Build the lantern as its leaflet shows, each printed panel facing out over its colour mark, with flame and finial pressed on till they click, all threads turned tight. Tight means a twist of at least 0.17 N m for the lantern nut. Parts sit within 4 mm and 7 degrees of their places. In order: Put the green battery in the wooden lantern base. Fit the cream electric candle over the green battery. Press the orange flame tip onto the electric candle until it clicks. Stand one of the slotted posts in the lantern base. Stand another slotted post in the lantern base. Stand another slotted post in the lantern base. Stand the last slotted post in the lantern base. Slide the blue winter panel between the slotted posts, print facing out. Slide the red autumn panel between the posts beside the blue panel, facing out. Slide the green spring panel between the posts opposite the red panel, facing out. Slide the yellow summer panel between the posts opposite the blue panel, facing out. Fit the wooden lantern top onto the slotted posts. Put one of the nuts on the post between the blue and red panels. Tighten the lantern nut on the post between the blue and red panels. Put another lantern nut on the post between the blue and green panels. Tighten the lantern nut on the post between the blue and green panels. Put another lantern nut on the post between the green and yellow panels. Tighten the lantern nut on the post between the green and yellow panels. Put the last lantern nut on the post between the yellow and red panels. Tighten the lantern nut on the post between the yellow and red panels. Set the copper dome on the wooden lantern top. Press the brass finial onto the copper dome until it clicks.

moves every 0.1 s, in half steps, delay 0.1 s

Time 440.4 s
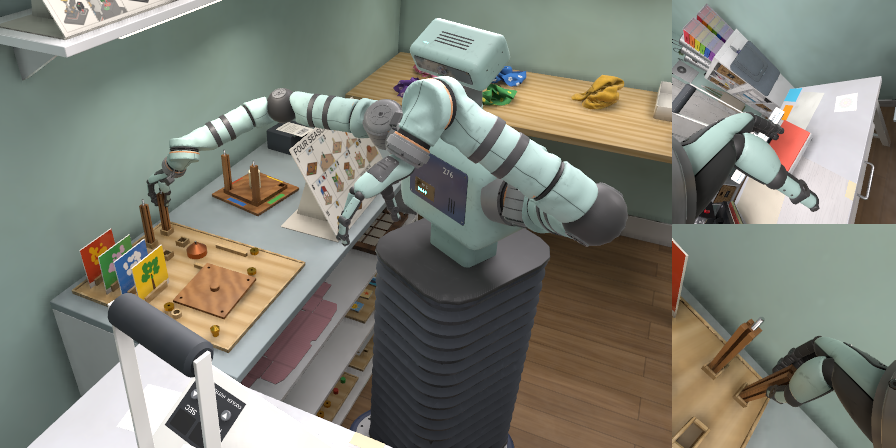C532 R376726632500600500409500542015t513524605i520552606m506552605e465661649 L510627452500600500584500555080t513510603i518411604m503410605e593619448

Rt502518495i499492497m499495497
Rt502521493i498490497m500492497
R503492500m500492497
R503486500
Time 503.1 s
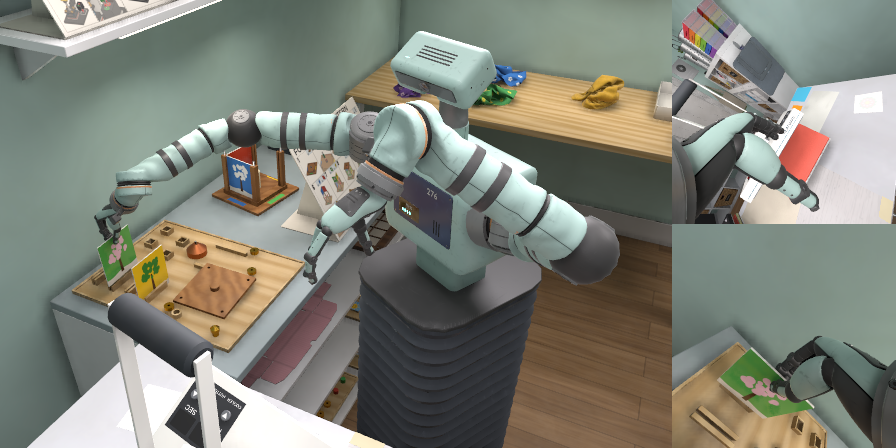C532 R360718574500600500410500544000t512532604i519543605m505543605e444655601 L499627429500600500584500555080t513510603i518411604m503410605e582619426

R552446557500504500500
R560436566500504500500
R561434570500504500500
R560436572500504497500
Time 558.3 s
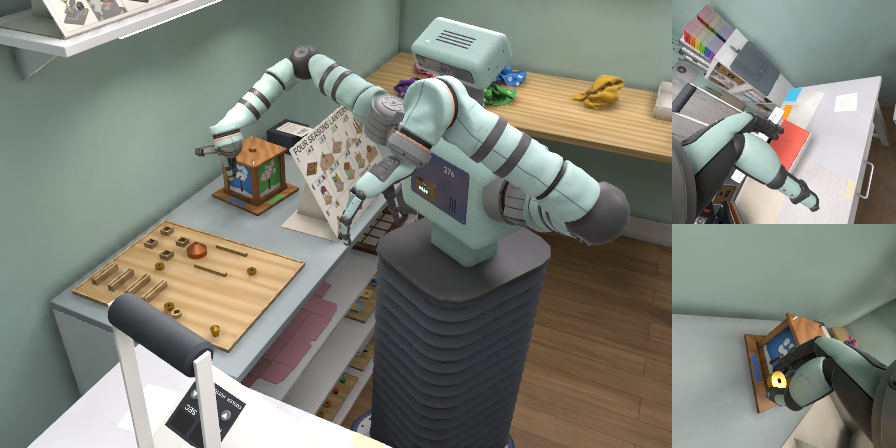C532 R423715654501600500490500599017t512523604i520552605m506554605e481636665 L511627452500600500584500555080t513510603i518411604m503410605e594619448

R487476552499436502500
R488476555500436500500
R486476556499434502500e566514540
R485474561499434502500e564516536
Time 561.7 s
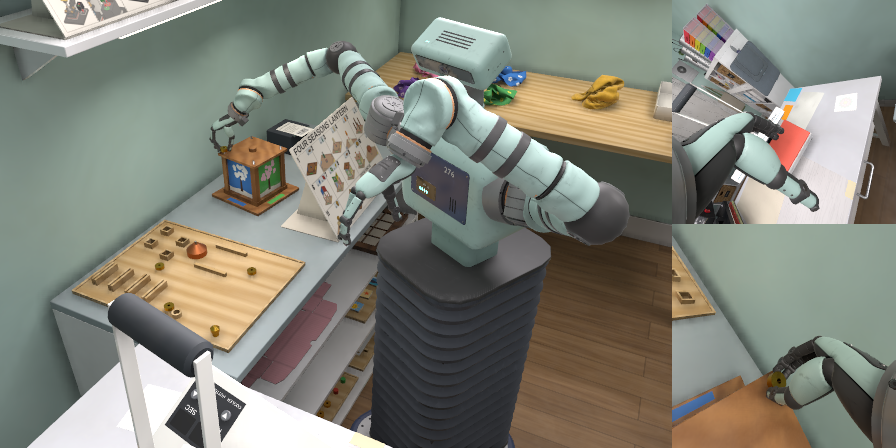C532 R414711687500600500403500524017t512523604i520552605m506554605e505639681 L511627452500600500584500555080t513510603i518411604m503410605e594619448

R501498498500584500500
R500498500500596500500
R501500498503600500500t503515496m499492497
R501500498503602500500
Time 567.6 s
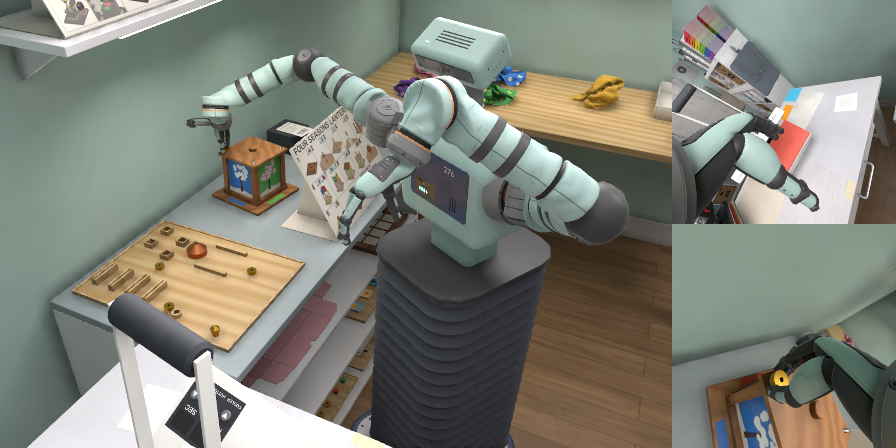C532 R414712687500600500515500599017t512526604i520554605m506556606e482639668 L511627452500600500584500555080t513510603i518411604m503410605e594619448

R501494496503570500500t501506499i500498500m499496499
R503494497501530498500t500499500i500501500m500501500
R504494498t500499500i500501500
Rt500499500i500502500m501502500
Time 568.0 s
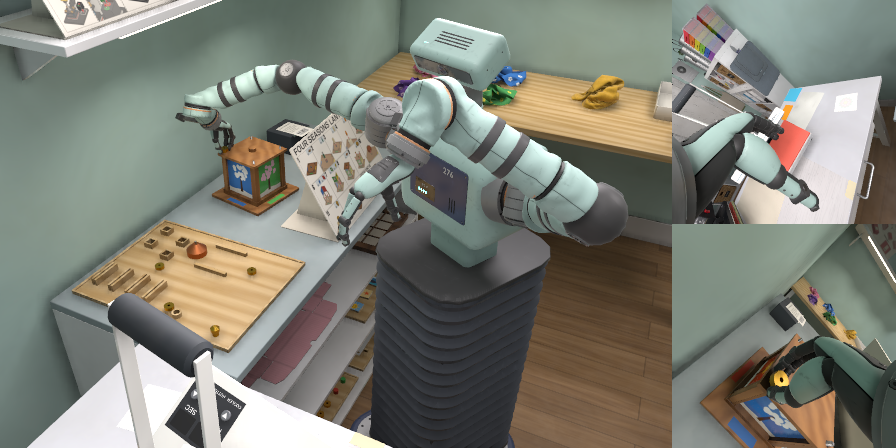C532 R413712687500600500553500585018t512525605i520555605m505556606e472644657 L510627452500600500584500555080t513510603i518411604m503410605e594619448

R504496498t500498500i500502500m500502500
Rt500496500i500504500m500504500
Rt501492500i500507500m500506500
Rm500504499
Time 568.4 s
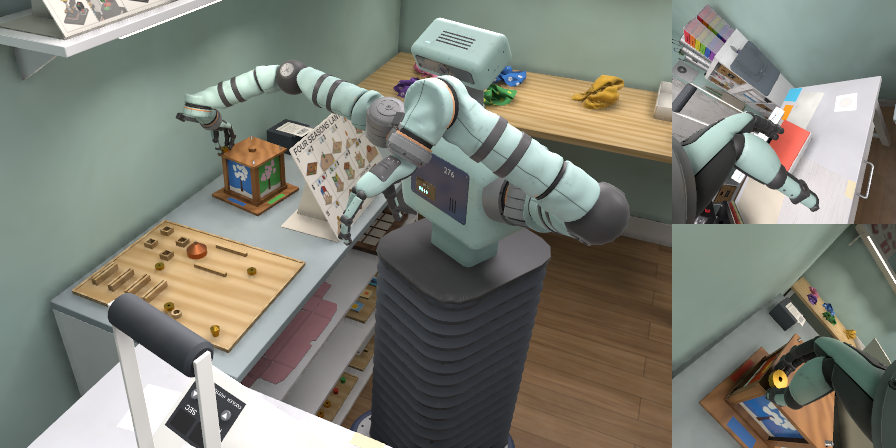C532 R414712687501600500554500584025t512521605i520558605m506560606e471644657 L511627452500600500584500555080t513510603i518411604m503410605e594619448

Ri500503500
Ri500501500
Rm499500500
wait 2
R504496501500458500500
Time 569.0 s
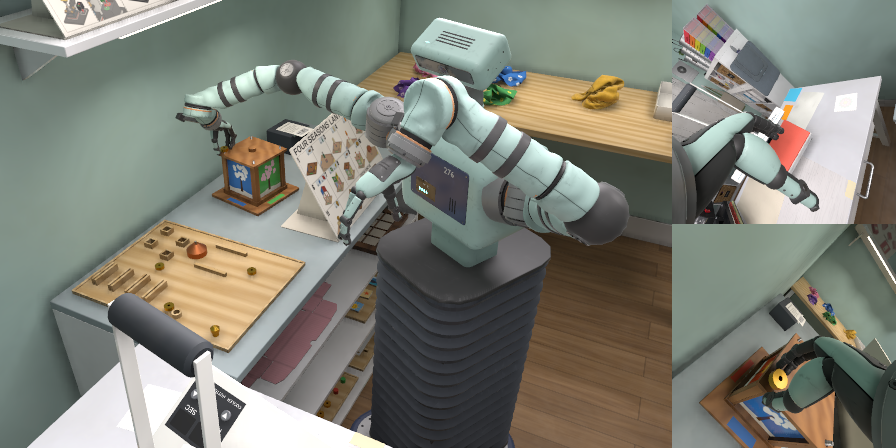C532 R414712687501600500554500584035t513515605i520563605m505563605e471644657 L511627452500600500584500555080t513510603i518411604m503410605e594619448

R504496501500414500500
R504494501499400502500
R506494500499400502500
R506496500499400502500
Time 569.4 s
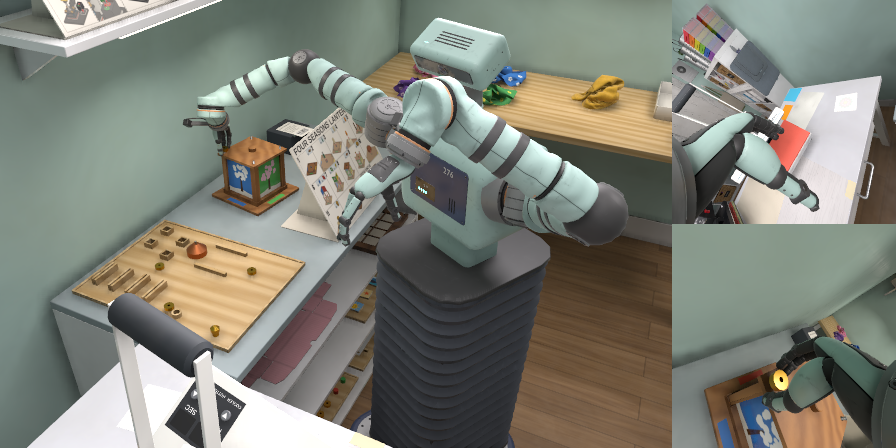C532 R414712687501600500506500600035t513515605i520563605m505563605e482639667 L511627452500600500584500555080t513510603i518411604m503410605e594619448

R504498501499400502500
R503496500499398502500
R503496500497400500500
R504496501497404500500e546504523
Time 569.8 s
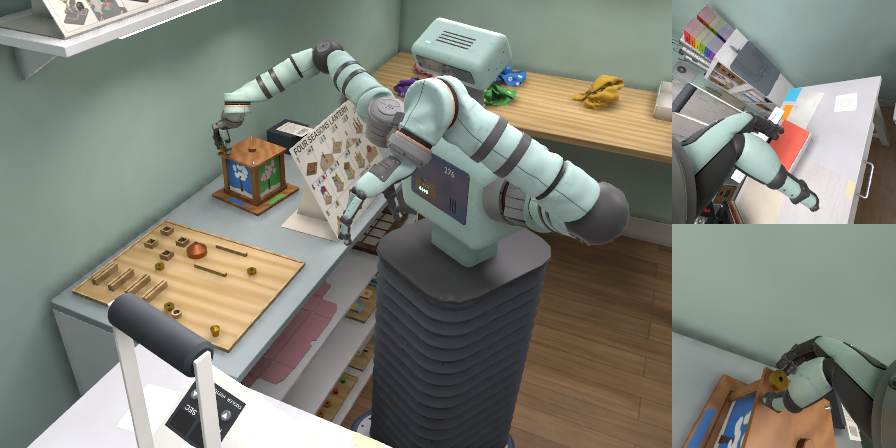C532 R414712687501600501435500576035t513515605i520563605m505563605e497636677 L511627452500600500584500555080t513510603i518411604m503410605e594619448

R503496503499408502500t500502500i500499500m500499500
R502496504500440503500t500506500i500496500m500495500
R502494504500478503500
Rt500505500i500495500m500495500
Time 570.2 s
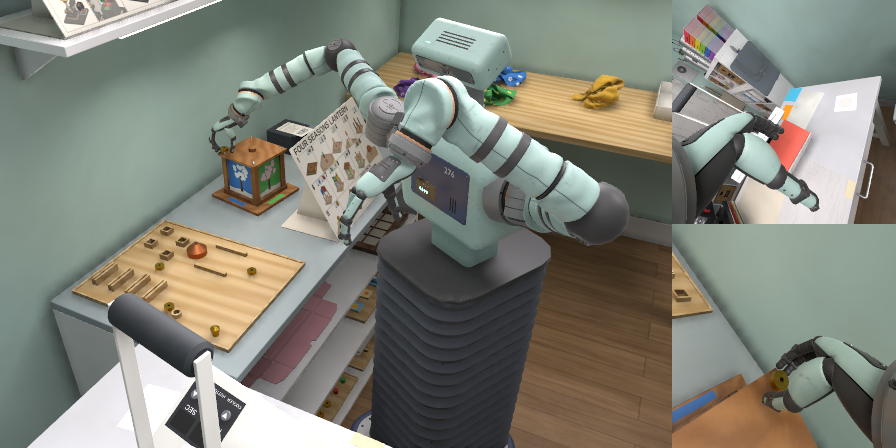C532 R414712687500600501403500523032t513517605i520562605m505562605e504637680 L511627452500600500584500555080t513510603i518411604m503410605e594619448

Rt500505500i500496500m500495500
Rt500505500i500496500m500495500
Rt500505500i500495500m500495500
Rt500499500m501500500
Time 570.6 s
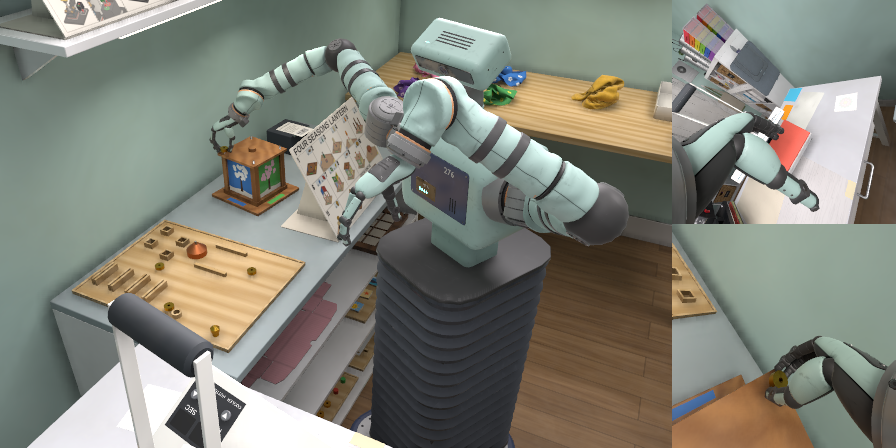C532 R414712687500600501402500522021t513523605i520557605m505556605e504637680 L511627452500600500584500555080t513510603i518411604m503410605e594619448

Rt500503499i500499500m500499499
Rt500510497i500498499m500496498
Rt501516496i499496499m500493498
Rt501512497m500494499
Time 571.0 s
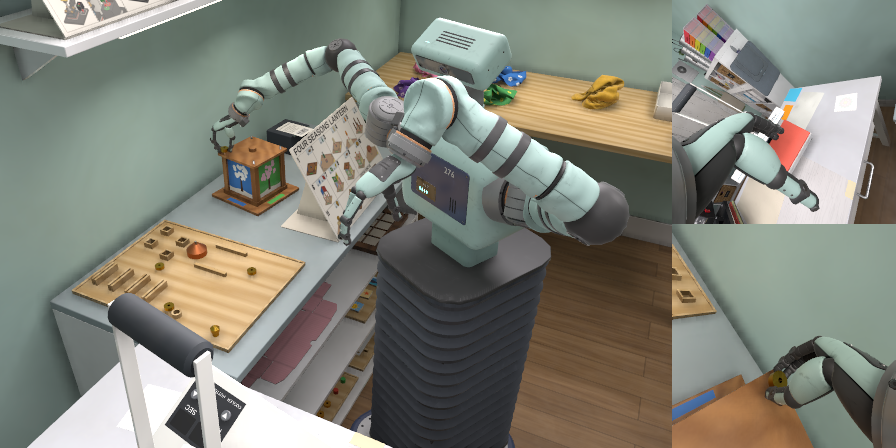C532 R414712687500600500402500522020t513522605i520555606m505555605e504637680 L511627452500600500584500555080t513510603i518411604m503410605e594619448

R503496500500502500500m500494498
R503496500498530499500i499494498
R503496500498564499500
R503496500502586501500t501512496
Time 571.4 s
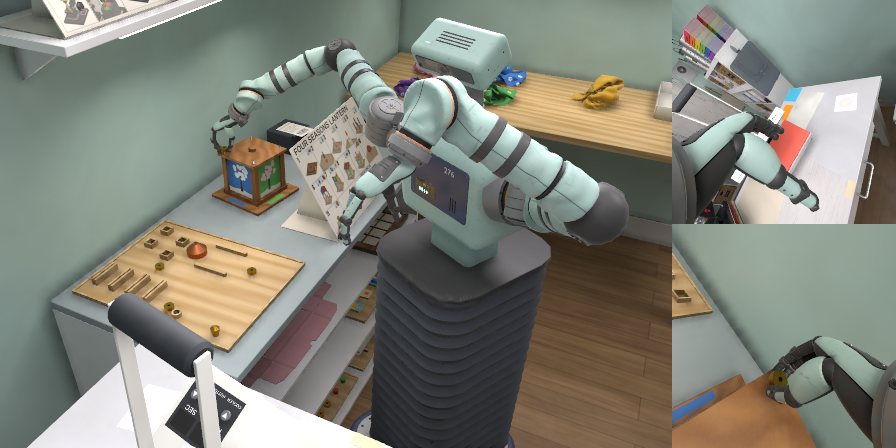C532 R414712687501600500405501531017t513525605i520555606m506555606e503636680 L511627452500600500584500555080t513510603i518411604m503410605e594619448

R501496498502596501500t502514496m499493497
R500496497502600501500t502515495i499494498
R501496498503602500500m499492497
R501496498503602500500i499493498
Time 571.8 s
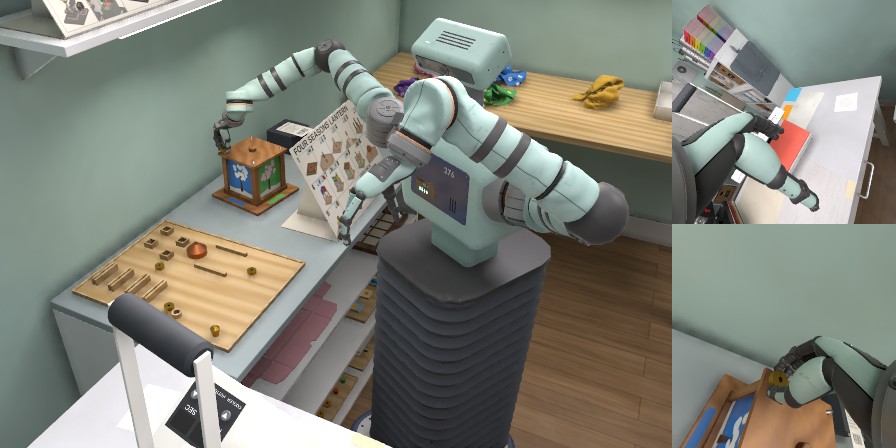C532 R414712687500600499446501584017t513525604i520555605m505554605e495636675 L511627452500600500584500555080t513510603i518411604m503410605e594619448

R501496498501602498500e423518445
R501494498501602498500
R501494498503602500500
R503496497501580498500t501507498i500496499m500496499
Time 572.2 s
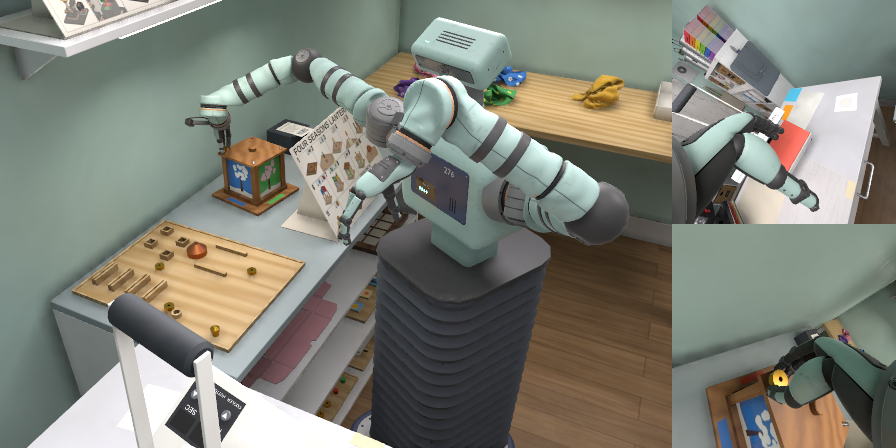C532 R414712687500600499520501598017t513525604i520555605m505554605e479640665 L511627452500600500584500555080t513510603i518411604m503410605e594619448

R504496495500538500500t500499500i500499500m500499500
Ri500501500m500501500
Rt500499500i500502500m500502500
Rt500499500i500503500m500503500
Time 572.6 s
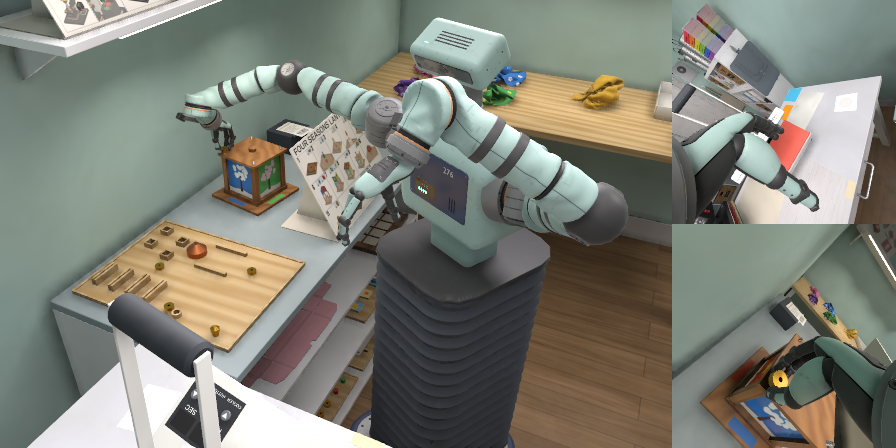C532 R414712687500600499554501584019t512523604i520555605m505555605e472644658 L510627452500600500584500555080t513510603i518411604m503410605e594619448

R501496498t500498500i500503500m500503500
Rt500493500i500507500m500506500
Ri500505500
Rm501504500
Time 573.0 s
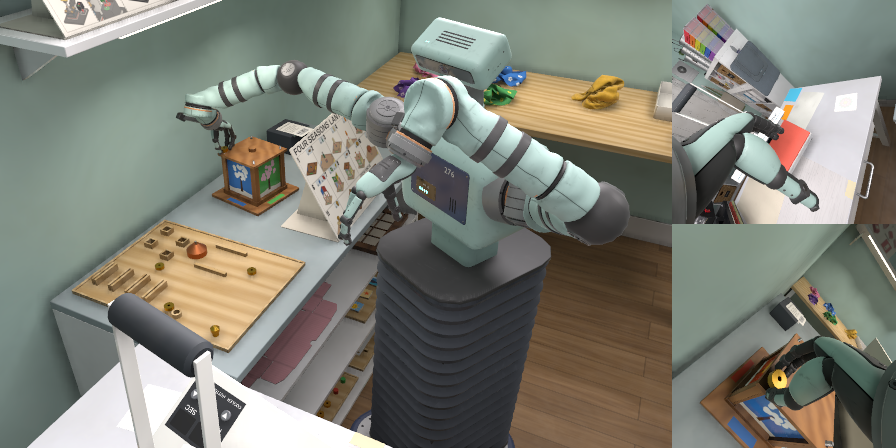C532 R414712687500600500553500585026t512521604i520560605m505559606e472644658 L511627452500600500584500555080t513510603i518411604m503410605e594619448

hold
hold
hold
hold
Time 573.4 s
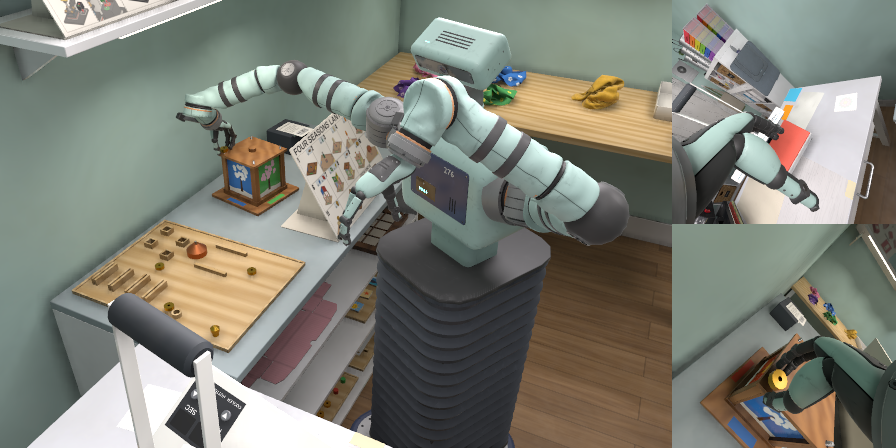C532 R414712687500600500553500585034t512516604i520563605m506563606e472644658 L511627452500600500584500555080t513510603i518411604m503410605e594619448

hold
R504496501501458498500
R504496501500416500500
R506494500499400502500
R506494500499398502500
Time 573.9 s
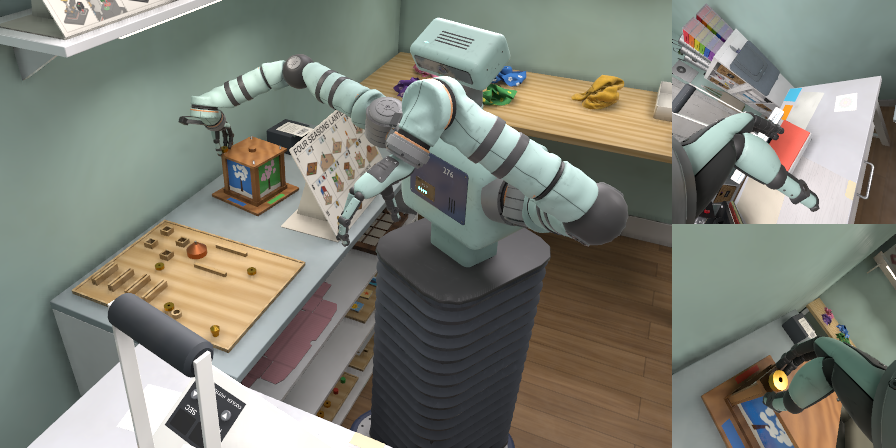C532 R414712687501600500525500597034t512516604i520563605m506563606e478641664 L510627452500600500584500555080t513510603i518411604m503410605e594619448

R504496501499400502500
R503496500500400500500
R501496498500398500500
R503498500497400500500e556496529
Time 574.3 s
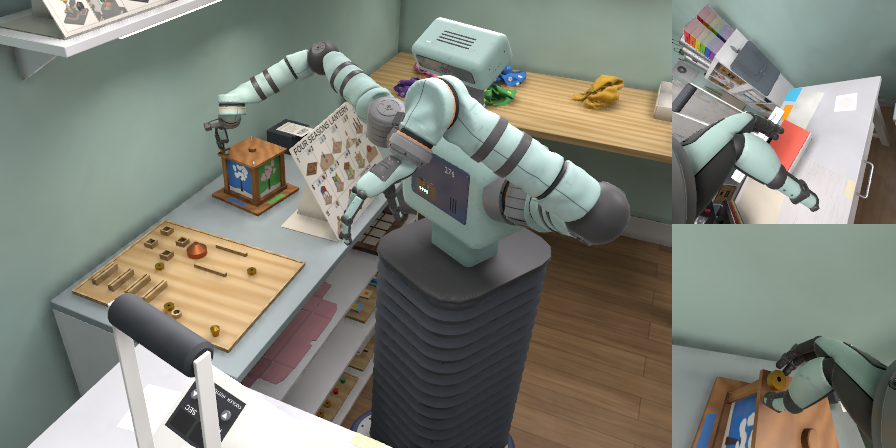C532 R414712687501600501450500587034t512516604i520563605m506563606e493636675 L511627452500600500584500555080t513510603i518411604m503410605e594619448

R504496501497406500500
R504496501497410500500t500502500i500499500m500498500
R503494503497438503500t500505500i500495500m500494500
R500494503499476504500
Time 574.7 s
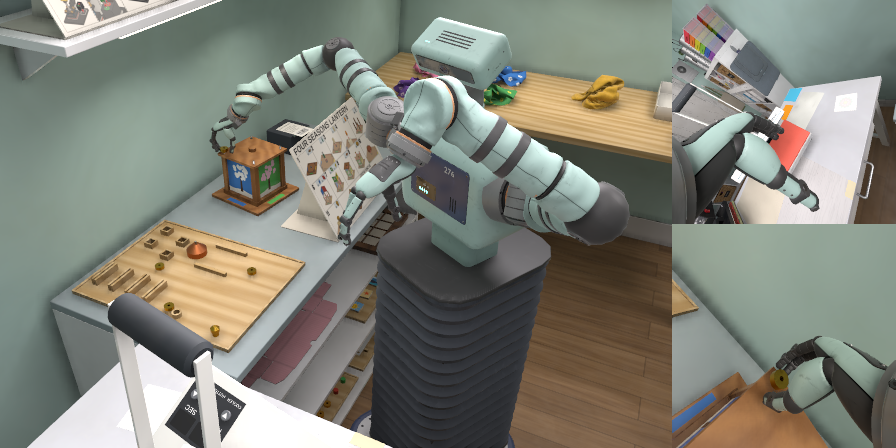C532 R414712687502600500405502532034t512516604i520563605m506563606e503636679 L511627452500600500584500555080t513510603i518411604m503410605e594619448

R502496501t500505500i500495500m500494500
Rt500504500i500495500m500494500
Rt500504500i500495500m500494500
Rt500504500i500495500m500499499
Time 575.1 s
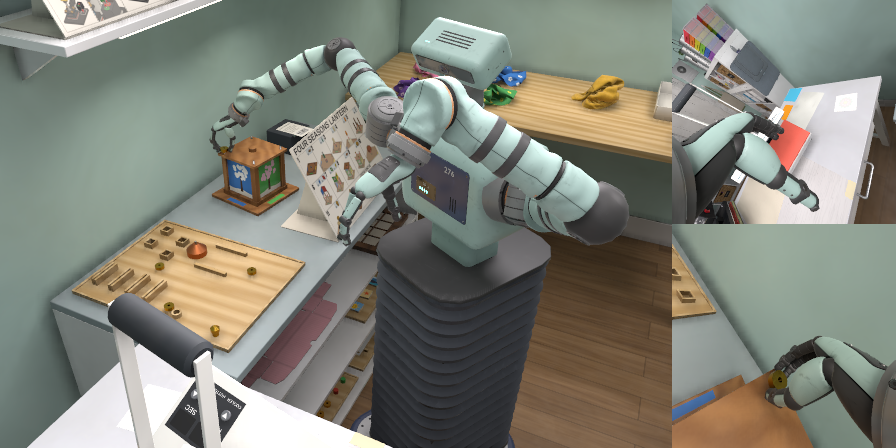C532 R414712687500600500402500522022t512522604i520557605m506556606e503636680 L511627452500600500584500555080t513510603i518411604m503410605e594619448

Rt500499500i500495500m500500499
Rt500502500i500499500m500497499
Rt501508498i499497499m499493498
Rt501512497m499493498
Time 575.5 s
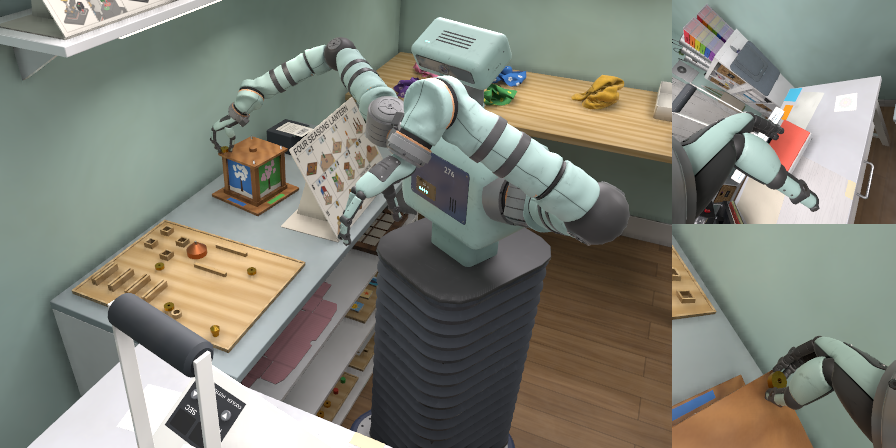C532 R414712687500600500402500522020t512521605i520553606m506554605e503636680 L511627452500600500584500555080t513510603i518411604m503410605e594619448

R503496500500526500500i499497499
R503496500500562500500t501511497i499496499m500494498
R501496498500584500500t501512496i499495498m500493497
R501496498502594501500t502513496i499494498m500492497
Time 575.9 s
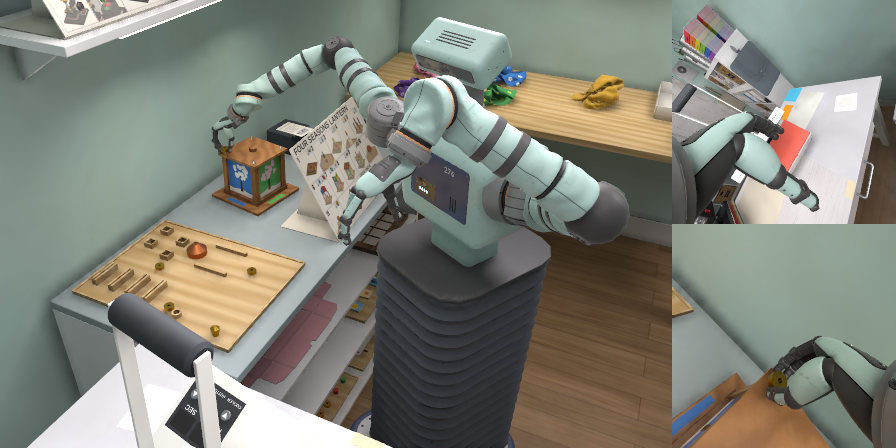C532 R414712687500600500410501543017t512523604i520553605m505554605e502635679 L511627452500600500584500555080t513510603i518411604m503410605e594619448

R501496498503600500500t502515496m500491497
R501496498501602498500
R501496498501602498500
R501496498501602498500e425520447
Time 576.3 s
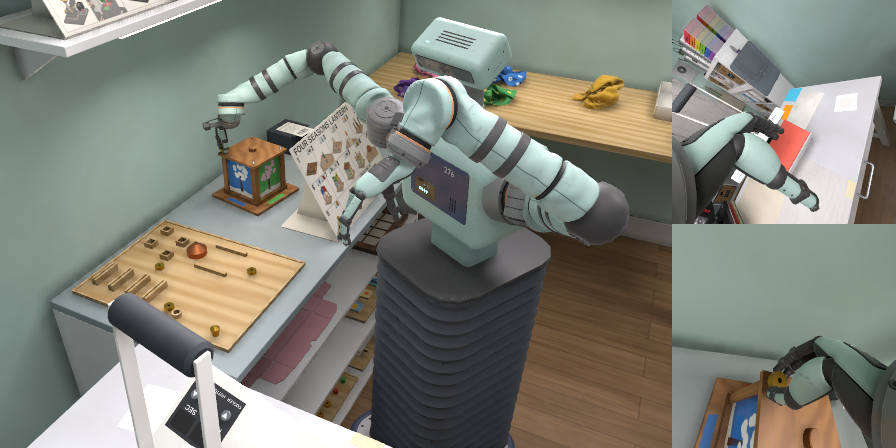C532 R414712687500600499471501596017t512523604i520553605m505553606e491637674 L511627452500600500584500555080t513510603i518411604m503410605e594619448

R503496497501602498500
R503494497503602500500
R503496497503582500500t501508498i499497499m500495498
R501496496500542500500t500501500i500499500m500499500
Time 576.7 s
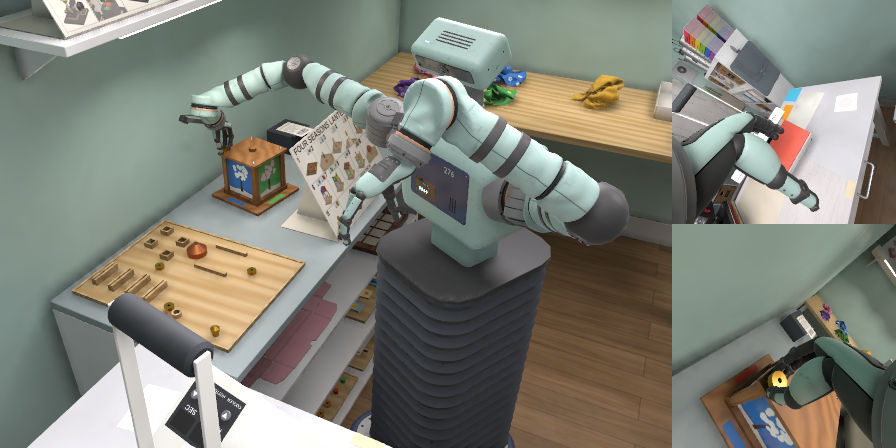C532 R414712687500600500544500590017t512523604i520553605m505554606e476642662 L511627452500600500584500555080t513510603i518411604m503410605e594619448

Rt500499500i500501500m500501500
Rt500499500i500502500m500502500
Rt500498500i500503500m500502500
Rt500498500i500503500m500503500
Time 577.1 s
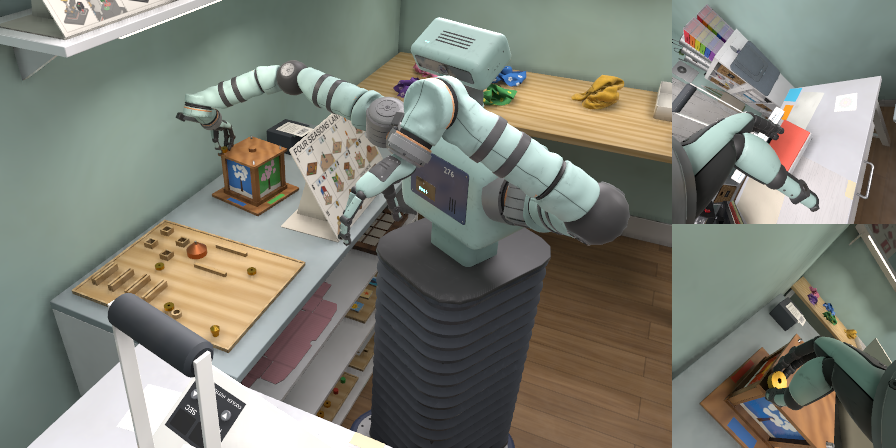C532 R414712687500600500554500584021t512521605i520555605m506556606e472644658 L511627452500600500584500555080t513510603i518411604m503410605e594619448

Rt501493500i500507500m500508500
Rt501495500i500507500m500507499
hold
hold
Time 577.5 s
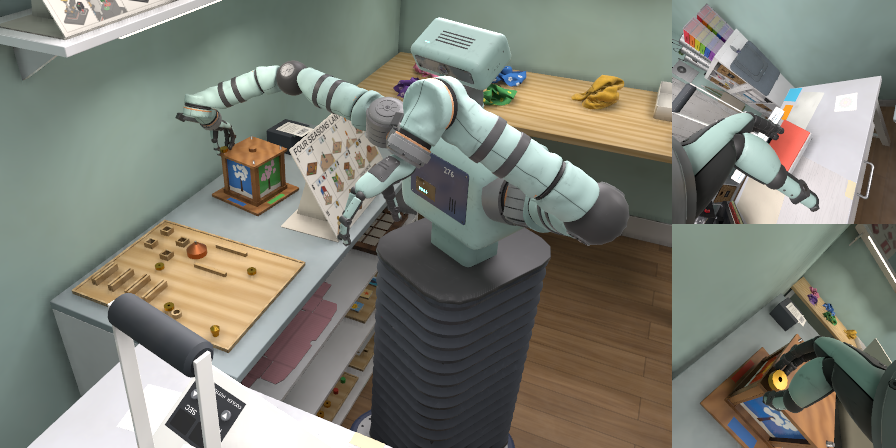C532 R413712687500600500553500585033t513516605i520562605m506562606e472645658 L511627452500600500584500555080t513510603i518411604m503410605e594619448

hold
hold
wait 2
R504496501500458500500
R504496501500416500500
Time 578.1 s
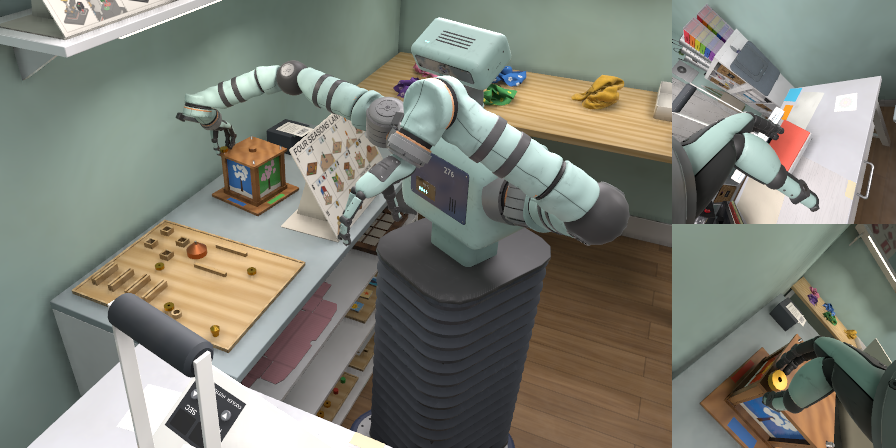C532 R414712687500600500553500585035t513516605i520563605m506563605e472644658 L511627452500600500584500555080t513510603i518411604m503410605e594619448

R506494500500400500500
R506494500499398502500
R504496498499400502500
R501496498499400502500
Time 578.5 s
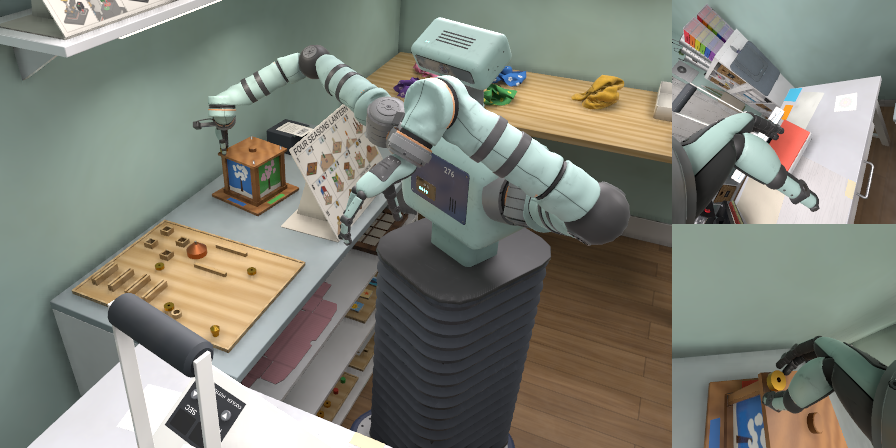C532 R414712687501600500477500597035t513516605i520563605m506563605e486638670 L511627452500600500584500555080t513510603i518411604m503410605e594619448

R501496498497400500500
R503496500497400500500
R504496501497404500500e544500522
R506496502499410502500t500503500i500499500m500499500
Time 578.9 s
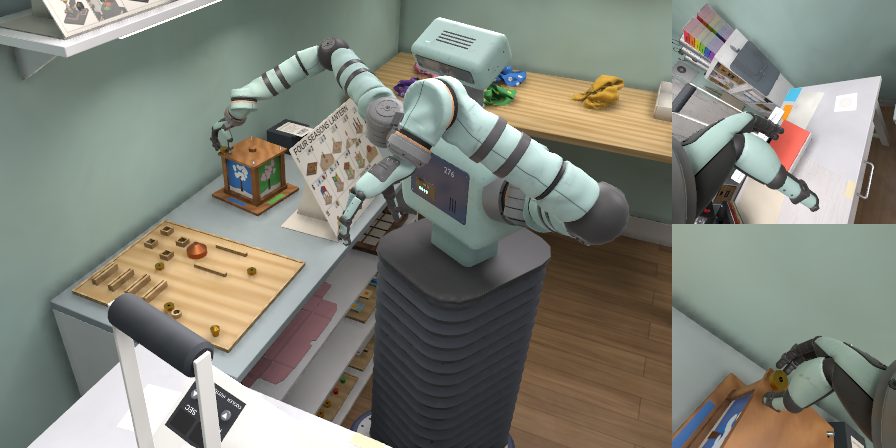C532 R414712687502600500416501555035t513516605i520563605m506563605e499635678 L511627452500600500584500555080t513510603i518411604m503410605e594619448

R503494503499438504500t500507500i500495500m500495500
hold
R502496501499496502500t500505500i500495500m500495500
Rt500505500i500495500m500495500
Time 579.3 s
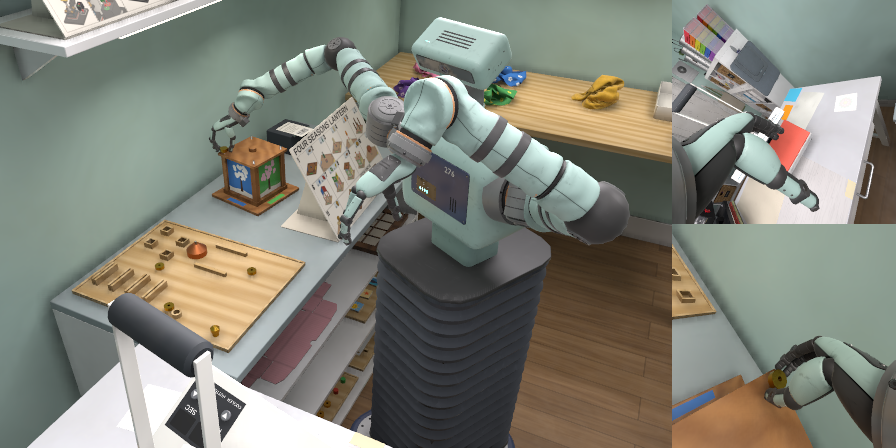C532 R414712687500600500402500522025t513522605i520559605m506559605e503636680 L511627452500600500584500555080t513510603i518411604m503410605e594619448

R503496500500500500500t500504500i500495500m500495500
Rt500504500i500495500m500495500
Rt500502499i500499500m500499500
Rt500509498i499497499m500498499
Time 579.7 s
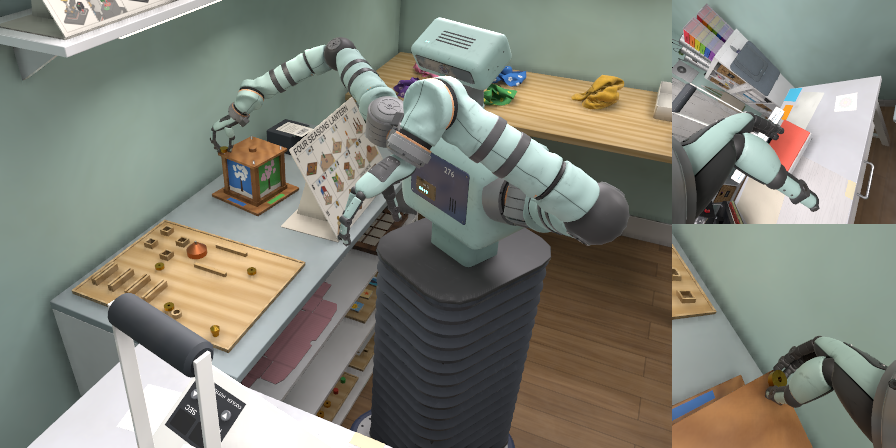C532 R414712687500600500402500521019t513523605i520555606m506555606e503636680 L511627452500600500584500555080t513510603i518411604m503410605e594619448

Rt501514495i499495498m499495497
Rt501516495i499493498m499493497
R503496500498526499500t502516495i499492498m500492497
R501496498498562499500
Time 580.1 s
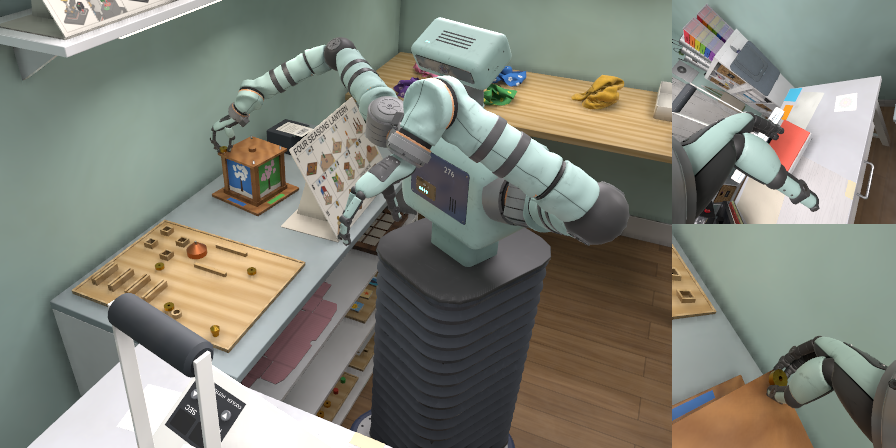C532 R414712687500600500403500524017t513525604i520555605m505555605e503636680 L511627452500600500584500555080t513510603i518411604m503410605e594619448

R501496498503586500500
R501494498503596500500
R500496500502600501500
R500496500502602501500
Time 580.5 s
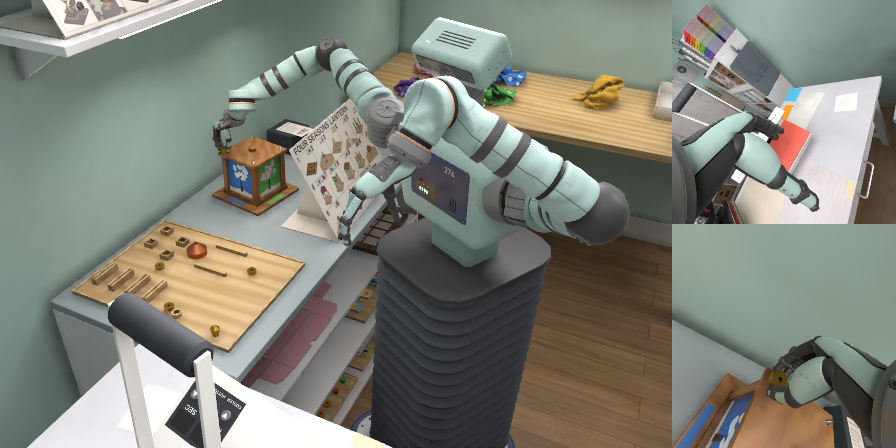C532 R414712687500600499437501578017t512525604i520554605m506555605e498635677 L511627452500600500584500555080t513510603i518411604m503410605e594619448

R501494498503602500500
R503496497501602498500e425524450
R503496497501602498500
R501494498501600498500
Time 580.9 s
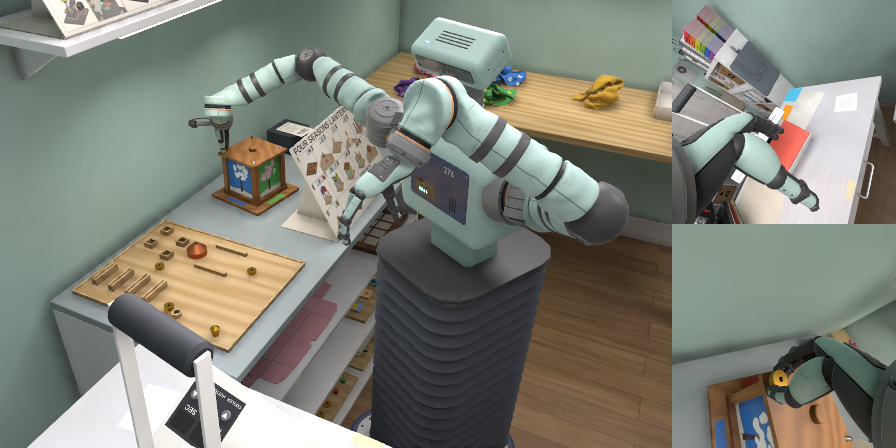C532 R414712687500600499509501600017t512525604i520554605m506555605e484639669 L511627452500600500584500555080t513510603i518411604m503410605e594619448

R503496497501582498500t502508498i499496499m499496499
R502496494500542500500t500501500i500499500m500499500
Rt500499500i500501500m500501500
R506494500t500499500i500502500m500502500
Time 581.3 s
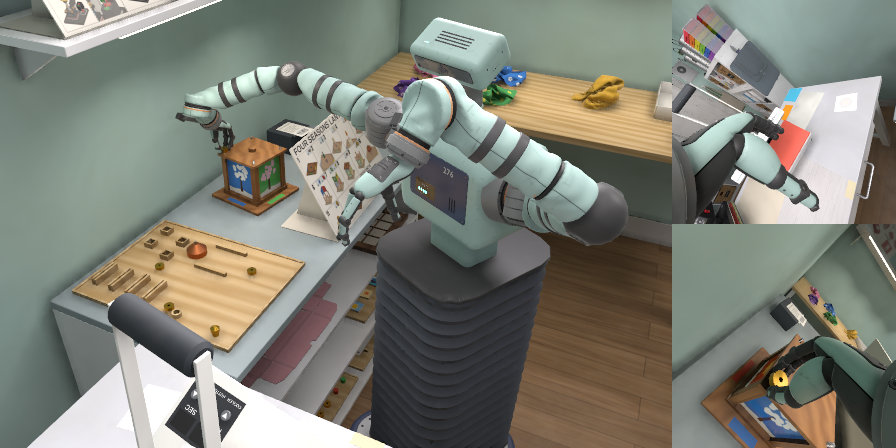C532 R413712687500600499554501584018t512524605i520554605m506556606e472645658 L511627452500600500584500555080t513510603i518411604m503410605e594619448

Rt500498500i500503500m500502500
Rt500498500i500503500m500503500
Rt500492500i500507500m500506500
Rt501493500
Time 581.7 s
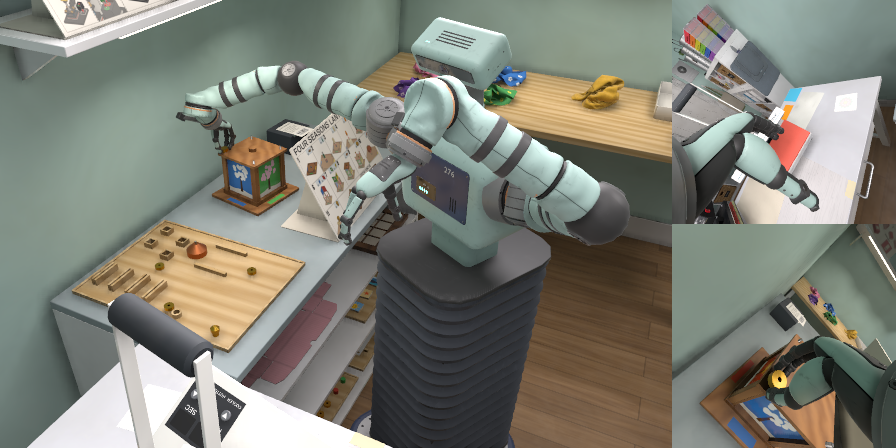C532 R414712687500600499553500585024t512522605i521558605m506559606e472645658 L511627452500600500584500555080t513510603i518411604m503410605e594619448

hold
hold
hold
hold
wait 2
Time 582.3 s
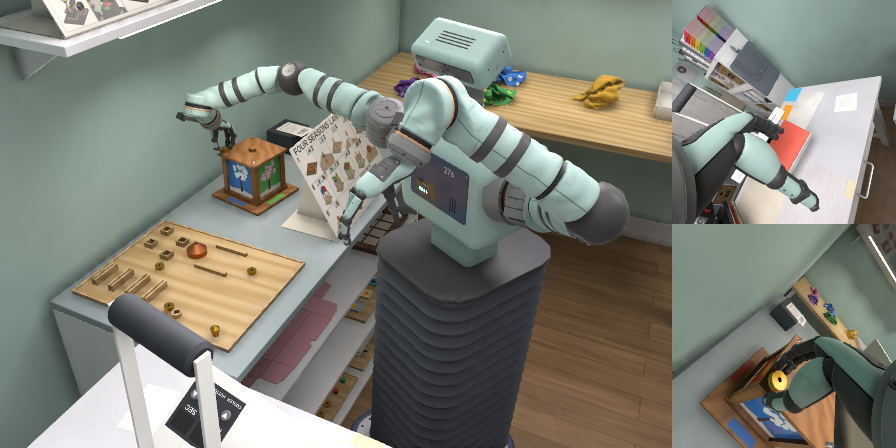C532 R414712687500600499553500585035t513515605i521563605m506564606e472645658 L511627452500600500584500555080t513510603i518411604m503410605e594619448

R503496500500458500500
R504496501500416500500
R504494501500402500500
R506494500499400502500
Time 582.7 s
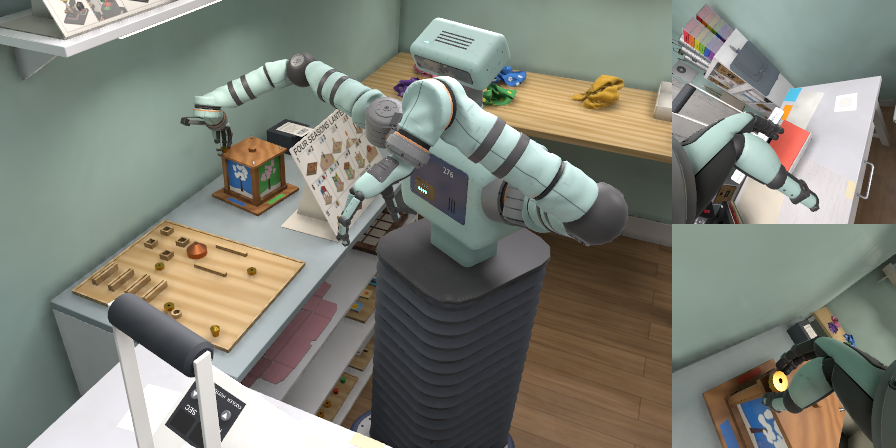C532 R413712687501600500515500599035t513515605i520563605m506564606e478641664 L511627452500600500584500555080t513510603i518411604m503410605e594619448

R504496498499398502500
R503496500499398502500
R503496500499400502500
R503496500497400500500e555494528
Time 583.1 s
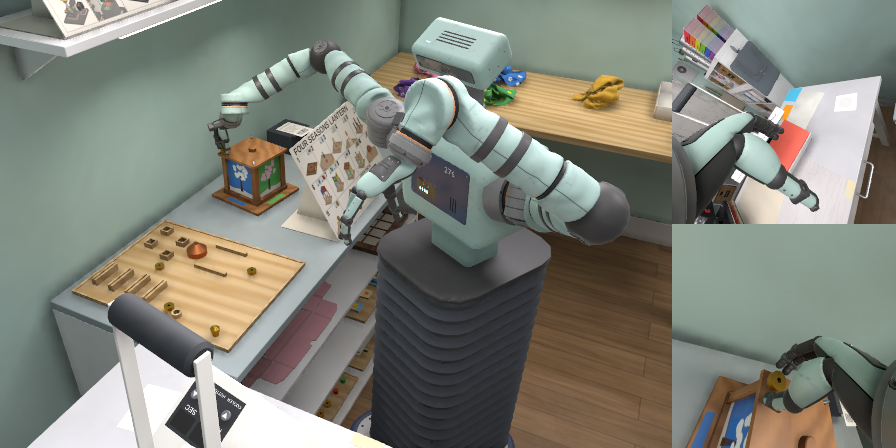C532 R414712687501600501442500582035t513515605i520563605m506564606e493636675 L511627452500600500584500555080t513510603i518411604m503410605e594619448

R504498501497404500500
R504498501497410500500t500502500i500498500m500498500
R503494503499440502500t500506500i500494500m500494500
R500492503499476504500
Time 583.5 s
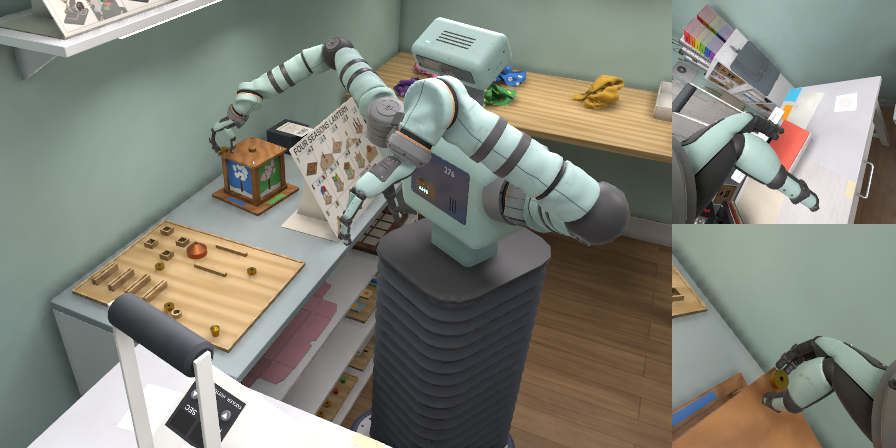C532 R414712687501600500404501527034t513516605i520562605m506563606e502635679 L511627452500600500584500555080t513510603i518411604m503410605e594619448

Rt500505500i499494500m500494500
Rt500505500i499494500m500494500
R503496500500500500500t500504500i500494500m500494500
Rt500504500i500494500m500494500
